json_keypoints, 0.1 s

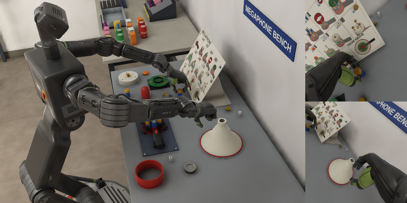R 450 -473 204, 21 4 -98, 96 16 21, 35, tips 15 22 124, 24 72 125, 6 71 125, -10 40 66, -21 39 60. L 637 -37 44, -1 0 -100, -92 39 1, 28, tips 15 -25 124, 23 -68 125, 6 -69 125, -10 -41 66, -21 -39 60. Base. Camera -288 -1356 1163, 40 70 -59, 84 -54 -8
{"right": {"points": [424.8, -477.7, 320.8, 423.5, -477.1, 197.8, 476.2, -468.2, 209.4], "thumb": [14.8, 21.7, 124.3], "index": [23.7, 71.5, 125.2], "middle": [6.1, 71.4, 125.2], "ring": [-9.9, 39.9, 65.9], "little": [-21.5, 38.7, 59.6]}, "left": {"points": [637.8, -36.2, 164.1, 614.4, -27.3, 44.3, 658.9, -45.8, 43.9], "thumb": [15.2, -25.2, 124.4], "index": [23.5, -68.2, 125.2], "middle": [5.8, -68.6, 124.7], "ring": [-10.1, -40.6, 66.2], "little": [-21.3, -39.2, 60.1]}, "base": [0.0, 0.0, 0.000]}

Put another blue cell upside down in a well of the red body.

{"right": {"points": [425.1, -477.8, 320.9, 423.7, -477.2, 197.8, 476.5, -468.2, 209.4], "thumb": [14.6, 21.9, 124.3], "index": [24.5, 72.1, 125.2], "ring": [-9.9, 39.9, 65.8], "little": [-21.3, 38.7, 59.7]}, "left": {"points": [637.9, -36.0, 164.3, 617.8, -28.4, 44.4, 655.7, -44.2, 44.1], "thumb": [15.2, -29.2, 124.4], "index": [23.5, -64.2, 125.2], "middle": [5.8, -64.5, 124.8], "little": [-21.0, -39.3, 60.2]}}
